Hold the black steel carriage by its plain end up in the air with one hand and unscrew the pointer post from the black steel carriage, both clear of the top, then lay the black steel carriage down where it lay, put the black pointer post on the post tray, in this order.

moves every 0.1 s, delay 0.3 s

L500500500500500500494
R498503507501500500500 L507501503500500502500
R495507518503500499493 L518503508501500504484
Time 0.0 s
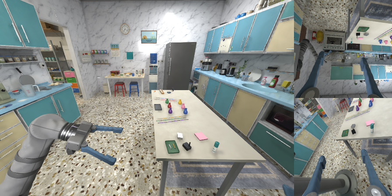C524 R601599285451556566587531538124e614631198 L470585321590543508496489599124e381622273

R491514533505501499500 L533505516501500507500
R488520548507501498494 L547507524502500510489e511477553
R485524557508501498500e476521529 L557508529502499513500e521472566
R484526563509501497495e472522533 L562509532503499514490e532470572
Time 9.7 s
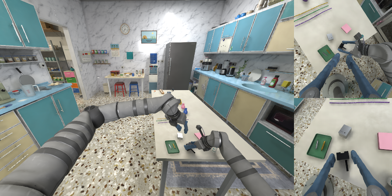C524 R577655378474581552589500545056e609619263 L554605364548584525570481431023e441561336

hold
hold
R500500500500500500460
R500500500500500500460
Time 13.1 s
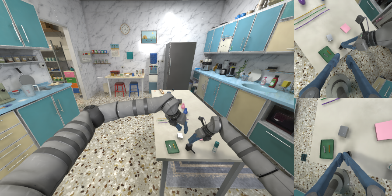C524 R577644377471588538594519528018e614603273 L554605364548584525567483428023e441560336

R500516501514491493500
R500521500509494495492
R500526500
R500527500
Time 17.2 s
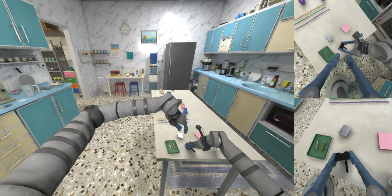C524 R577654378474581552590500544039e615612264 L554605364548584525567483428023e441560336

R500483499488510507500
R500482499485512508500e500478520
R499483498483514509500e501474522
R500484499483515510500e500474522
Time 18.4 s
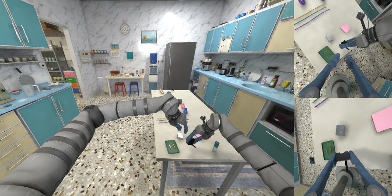C524 R577642377467591527594533504039e613598278 L554605364548584525567483428023e441560336

R499494499482524509500 L504506502
R500496499481533508500 L507513504
R500498500479543507500 L512522506
R500499500476551507500 L516529508
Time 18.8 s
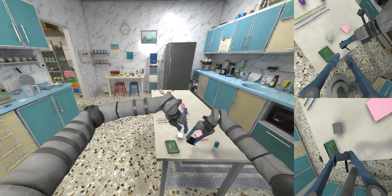C524 R577639377461591516589542481039e609592284 L554605364548584525567483428023e441560336

R500500500476553507500e498502500 L519533510
R501499500477551507500e501499500 L520535510501500499500
R500499500480543506500e501498500 L518530508
R500498500484534505500 L514524506
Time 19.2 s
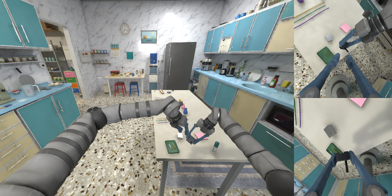C524 R577638376459590512563538432039e606592286 L558612366548584525567483428023e446565336

R500499500490522503500 L509515504
hold
hold
hold
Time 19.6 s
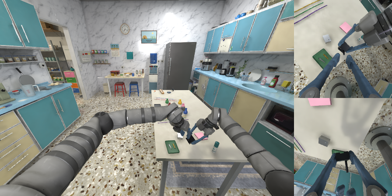C524 R577638377458590512522523405039e607592286 L563621369549584525567483428023e450570335

hold
hold
L504508502501501501500
L509516505502503501496
L513522506502503501500
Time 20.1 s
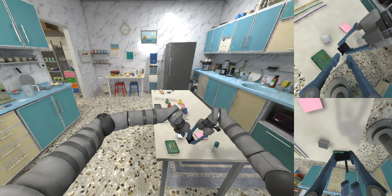C524 R577638377459590513516521403039e607592286 L564623369549583526567483428023e451571335

L513521506502503500500
L509517505
L506512503
L504506502
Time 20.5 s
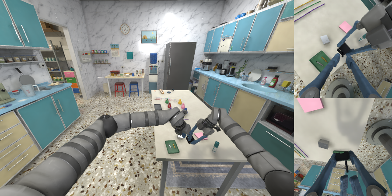C524 R577639376459590513516521403039e607592286 L567628371549584526565485426019e454573334

hold
hold
hold
L500500500500500500481
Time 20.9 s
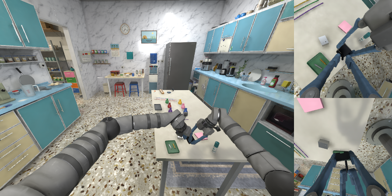C524 R577638376459590513516521403039e607592286 L569631372549583526565485425019e456575334

hold
hold
hold
L500500499
hold
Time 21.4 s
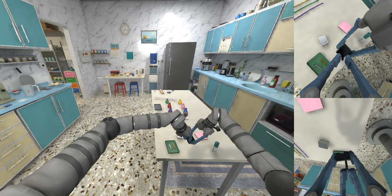C524 R577638376459590513516521403039e607592286 L569631372549583526565485425008e456575334

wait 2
L500500499495491497500
L500500499488480494500
L500500499479464489500e501516497
L500500499472452485500e502522495
L500500499467444482500e503525494
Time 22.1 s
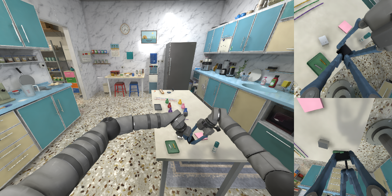C524 R577639376459590513516521403039e607592286 L569631372549583526566485426006e456575334

L500500499465441481500e503525493
L501499499464439480500e504525492
L501499499464439480500e505523492
L501499500464438480500e504516494
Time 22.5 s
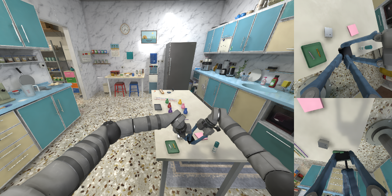C524 R577638376459590512516521404039e607592286 L569631372549583527587456478006e457582332

L500500500464439480500e502508497
L500500500464439480500e501503499
R500499500 L500500499464439481500e500501499
L500499499464439481500e501501500
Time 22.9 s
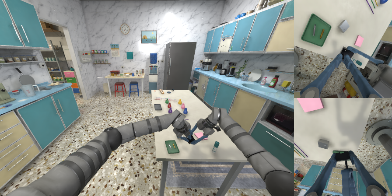C524 R577638376458590512516521404039e607592286 L569631372549583526566445552006e458588330

L500499499464439481500e501500500
L501499500464439481500e500499500
L500500500464439480500e501502499
L500500500464438481500e501502499
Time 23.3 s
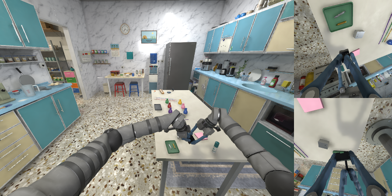C524 R577638376458590512516521403039e607592286 L569631372549583526513463592006e458588330

L500500500464438481500e500502499
L500500500464439481500e501501499
L500499500464439481500e500501500
L500499500464439481500e500500500
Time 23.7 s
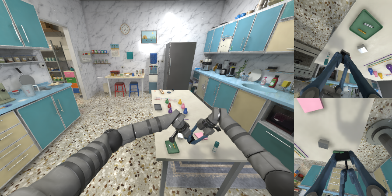C524 R577638376459590512516521403039e607592286 L569631372549583526440510579006e458589330

L500499500464439481500e499499500
L500499500464439481500e499500500
R500499500 L499499500464439481500e499500500
L499499500464438481500e499500500
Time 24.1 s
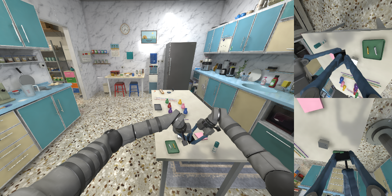C524 R577638376459590512516521403039e607592286 L569631372549583526413546515006e459589329

L499499500464438481500e499499501
R501499500500500500500 L499499500464439481500e500500500
L499499500464439481500e500500500
L499499500464439481500e502507497
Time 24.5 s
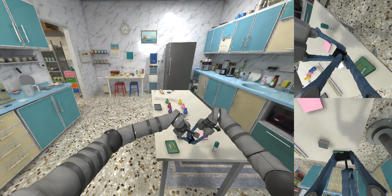C524 R577638376458590512516521403039e607592286 L569631372549583526433555450006e458589329

L499499499466442482500
L499499499475457487500
hold
L500500499494490497500
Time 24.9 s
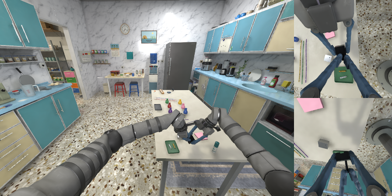C524 R576638376458590512516520403039e607592286 L569631372549583526494533406006e459589329

hold
hold
hold
L500500500500501500511
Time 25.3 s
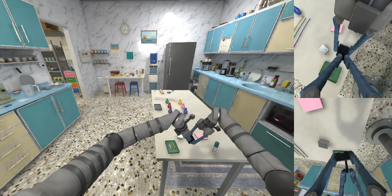C524 R576638376458590512516520403039e607592286 L569631372548583527532511406006e460593328

L500501500501502500500
L500501500505510503500
R500499500 L500500500512520506500
L499500500520535511500
L500500500528547515500
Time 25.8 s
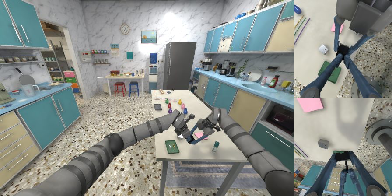C524 R577638376459590512516520403039e607592286 L569631372549583526531512406008e460593328

L499500500532556518500
L500500499534559519500
L500500500535560519500
L500500500535561519500
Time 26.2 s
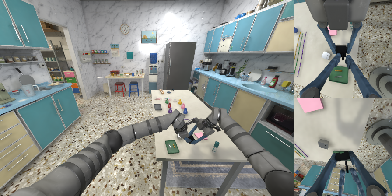C524 R577638376459590512516520403039e607592286 L569631372549583526485538409018e458588330

L499500500535561519500
L499500500535561519500
L499500500535561519500
L500500500535561519500
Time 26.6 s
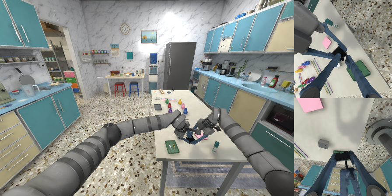C524 R577638376459590512516520403039e607592286 L569631372548583526433555449018e457582332

L500500500535561519500
L500500500535561519500
L500499500536561519500
L500499500536561519500
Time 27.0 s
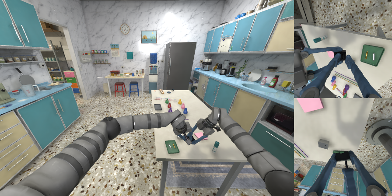C524 R577638376459590512516520403039e607592286 L569631372548584526414539533018e457573334

L500500499535561519500
L499500500535561519500
L499500500535561519500
L499500500535561519500
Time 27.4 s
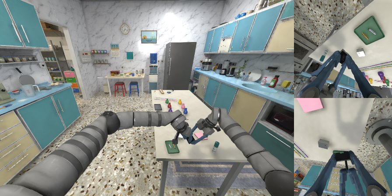C524 R577638376459590512516520403039e607592286 L569631372548583527445505584018e457567334

L500500500535561519500
L500500500536561519500
L500500500536561519500
L500499500536561519500
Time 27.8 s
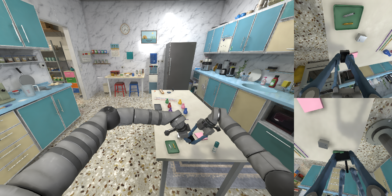C524 R577638376459590512516520403039e607592286 L569631372549583526511464593018e457561335

L500500500535561520500
L500499501535561520500
L499500500535561520500
L500499500536561519482
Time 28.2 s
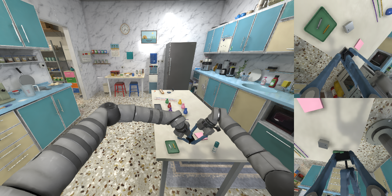C524 R577638376459590512516520403039e607592286 L569631372549583526575444536018e459555334

L499500499536561519500
L500500500533557518500
L500500500519533511500
L500500500502505502500
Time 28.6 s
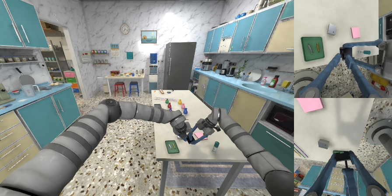C524 R577638376459590512516520403039e607592286 L569631372549583526586459470018e460552334

L500500500485475492500
L500500500474456486500
L500500500468445483500
L500500500466440481500
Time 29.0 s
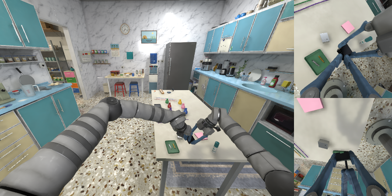C524 R577638376458590512516520403039e607592286 L569631372549583526577473442006e461550333

L499500500465439481500
L500500500464439481500
L500500500464439480500
L500500500464439480500
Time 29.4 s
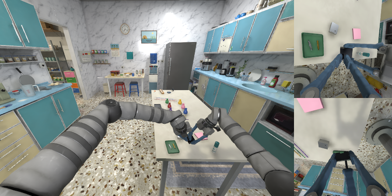C524 R577638376459590512516520403039e607592286 L569631372548583527585448509006e460553334

L500500500465439480500
L499500500464439481500
L500500500464439481500
L500500500464439481500
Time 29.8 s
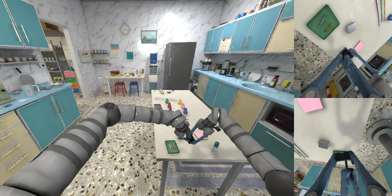C524 R577638376459590512516520403039e607592286 L569631372549583526551449569006e459557334

L500500500464439481500
L500500500464439481500
L500500499464439481500
L500500499464438481500
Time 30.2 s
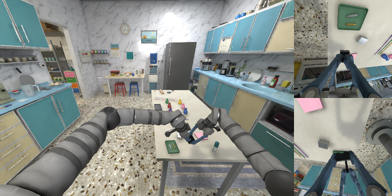C524 R577638376459590512516520403039e607592286 L569631372549583526485479597006e458562335

L500500499465438481500
L500500499465439481500
L500500499465439481500
L500499499464439480500
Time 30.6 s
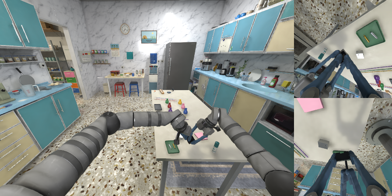C524 R577638376459590512516520403039e607592286 L569631372548583526423527557006e457570334

L500499499464439480500
L500499499464439480500
L500499499464439481500
L500499499464439481500
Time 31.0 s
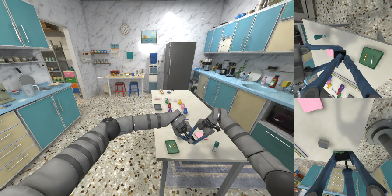C524 R577638376459590512516521403039e607592286 L569631372548583526415552494006e457575333

L500499499464439481500
L500499499464439480500
L500499500464439480500
L500499500466442482500
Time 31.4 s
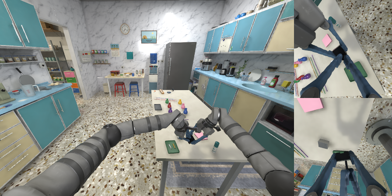C524 R577638376458590512516521403039e607592286 L569631372548583526462547420006e457585331

L500499500475458487500
L500499500486476493500
hold
hold
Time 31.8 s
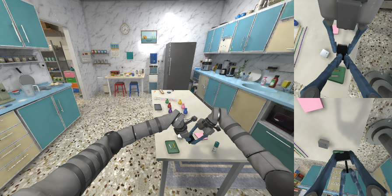C524 R577638376458590512516520403039e607592286 L569631372549583526526515405006e460592328

hold
hold
L500499499500500499512
L500499499501501500500
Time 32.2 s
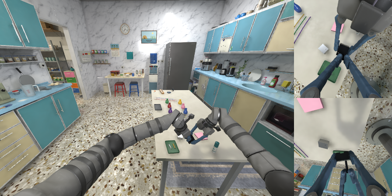C524 R577638376458590512516520403039e607592286 L569631372548584526534509406006e460593328

L500500500505509502500
L500500500511520506500
L500501500520535511500
L500500500528547515500e493477510
L500501500533555518500
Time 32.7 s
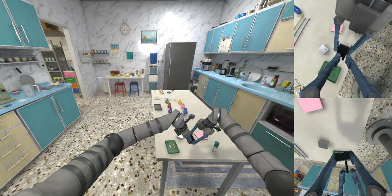C524 R577638376459590512516520403039e607592286 L569631372549583526527514405018e459592328

L499500500535559519500
L499500500535560519500
L499500500535561519500
L500500500535561519500
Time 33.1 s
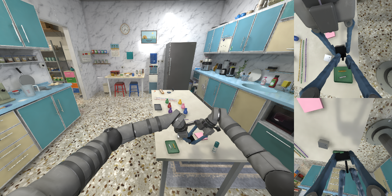C524 R577638376459590512516520403039e607592286 L569631372549583527470544415018e458585331

L500500500535561519500
L500500500535561519500
L499500500535561519500
L500499500536561519500
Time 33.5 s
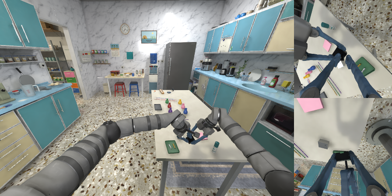C524 R577638376459590512516520403039e607592286 L569631372549583526420555474018e456577333

L499500500536561519500
L500500500536561519500
L499500500535561519500
L500500500535561519500
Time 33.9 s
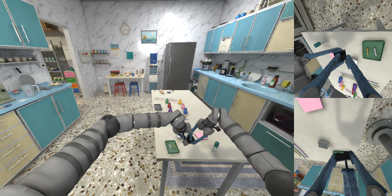C524 R577638376459590512516520403039e607592286 L569631372549583526416536540018e456572334

L500500500535561519500
L500500500536561519500
L500499500536561519500
L500500499536561520500
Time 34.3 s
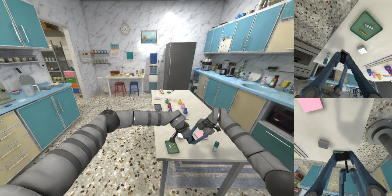C524 R577638376459590512516520403039e607592286 L569631372549583526459496591018e457565335

L500499500536561520500
L499500500535561520500
L499500501535561519500
L499500500535561519500
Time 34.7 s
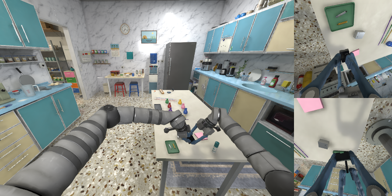C524 R577638376459590512516520403039e607592286 L569631372549583527535454581018e458558335

L500500500535561519500
L500500500536561519500
L500500500536561519482
L500500500536561519500
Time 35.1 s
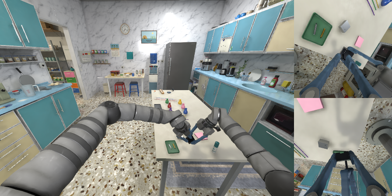C524 R577638376459590512516520403039e607592286 L569631372549583526578445529018e459554334

L500500500533557518500
L500499500519533511500
L499500500503505502500
L500500500486475493500
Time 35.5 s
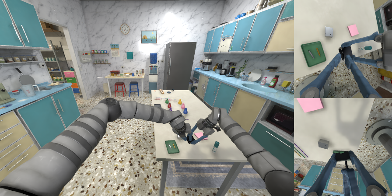C524 R577638376459590512516520403039e607592286 L569631372549583526582466454007e460550334

L500500500474456487500
L500500500468445483500
L500500500465441481500
L499500500465439481500
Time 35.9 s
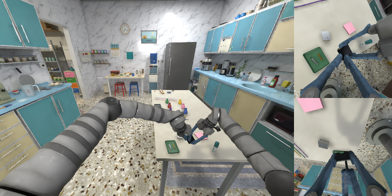C524 R577638376459590512516520403039e607592286 L569631372549583526583466455006e461550334

L499500500464439480500
L500500500464439480500
L500500500464439480500
L500500500464439481500
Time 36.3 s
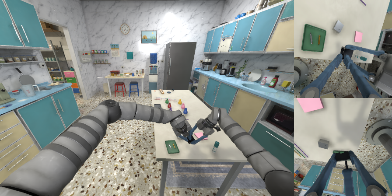C524 R577638376459590512516520403039e607592286 L569631372548584526579445529006e460554334

L500500500464439481500
L500500500464439481500
L500500500464439481500
L500500499465439481500
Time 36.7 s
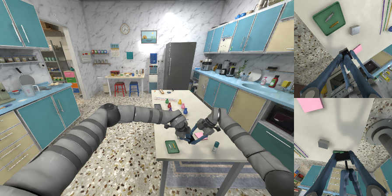C524 R577638376459590512516520403039e607592286 L569631372549583526527457586006e458559335

L500500499465439481500
L500500499464439481500
L500500500464439481500
L500500500464439481500
